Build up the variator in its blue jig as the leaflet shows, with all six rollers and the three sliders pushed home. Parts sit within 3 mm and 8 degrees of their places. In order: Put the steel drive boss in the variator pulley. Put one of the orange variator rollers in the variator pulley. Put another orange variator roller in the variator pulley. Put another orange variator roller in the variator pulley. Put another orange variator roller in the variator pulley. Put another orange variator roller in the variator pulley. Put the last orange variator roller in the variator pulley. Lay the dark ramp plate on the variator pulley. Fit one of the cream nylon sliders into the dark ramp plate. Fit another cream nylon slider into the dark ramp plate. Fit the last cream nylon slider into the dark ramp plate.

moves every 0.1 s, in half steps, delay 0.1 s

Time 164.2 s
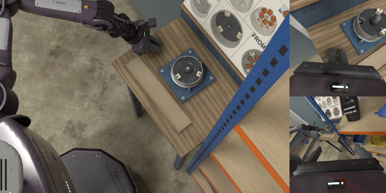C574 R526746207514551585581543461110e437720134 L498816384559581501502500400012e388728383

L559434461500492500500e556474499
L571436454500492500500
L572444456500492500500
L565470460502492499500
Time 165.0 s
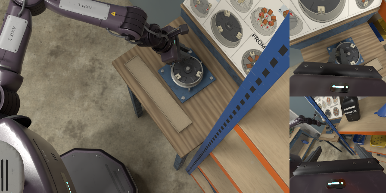C574 R526746207513551585581543461110e437720134 L522799369558581507511500401012e410722381

hold
hold
hold
hold
hold
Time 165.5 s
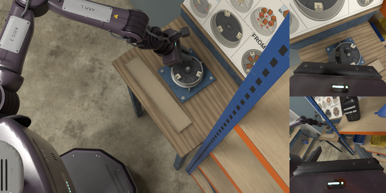C574 R526746207514551585581543461110e437720134 L522802369559581507511500401012e411723381

hold
L496500502500498500500
L498504501
L498506501500498500500
L498508501
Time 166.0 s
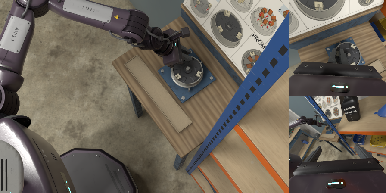C574 R526746207514551585581543461110e437720134 L522802369558581507512500401012e412723381

L497508499
L496510500
L496510502
L498508501
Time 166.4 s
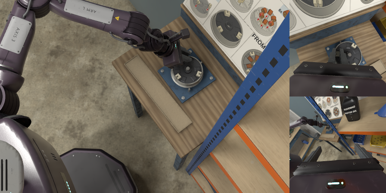C574 R526746207513551585581543461110e437720134 L522805369558581508512500401012e412724380

L498508501499500498500
L498508501
L497506499
L497502499
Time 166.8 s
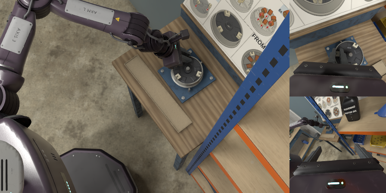C574 R526746207513551585581543461110e437720134 L522807369559581507512500401012e412725380

hold
hold
L497500499500500500510
L497500499500500500507
hold
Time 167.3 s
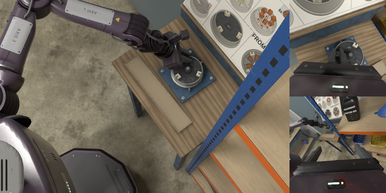C574 R526746207514551585581543461110e437720134 L522807369559580507512500401012e412725380

hold
hold
hold
L496492502
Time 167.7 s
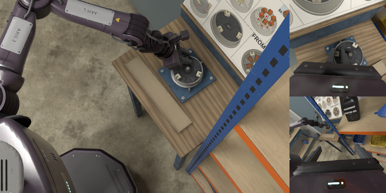C574 R526746207514551585581543461110e437720134 L522807368559581507512500401019e412725380

L496482502
L495462498500498500500
L489442492500496500500
L474434478499490503540
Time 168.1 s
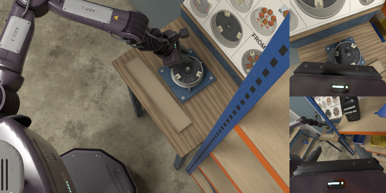C574 R526746207513551585581543461110e437720134 L522801368559581508513500401019e411724381

L452442458498482505500e487468500
L441454446498478505500e495470498
L440464444498478505500
L447474454500480504500
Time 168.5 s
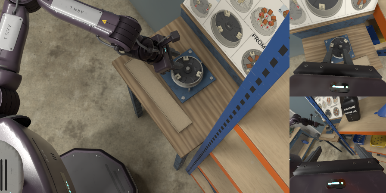C574 R526746207514551585582543461110e437720134 L512789358555582514526499404040e408718381

L458482466500484504500
L472490479499490503500
L486496492
hold
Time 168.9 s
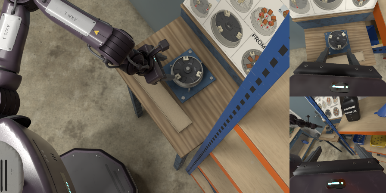C574 R526746207513551585581543461110e437720134 L504786352551584520536500407059e409715380

hold
hold
hold
hold
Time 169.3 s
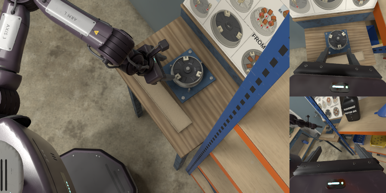C574 R526746207513551585581543461110e437720134 L504786352551584520536500407059e409715380

hold
hold
hold
hold
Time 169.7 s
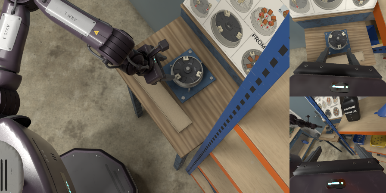C574 R526746207513551585581543461110e437720134 L504786352551584520536500407059e409715380

done
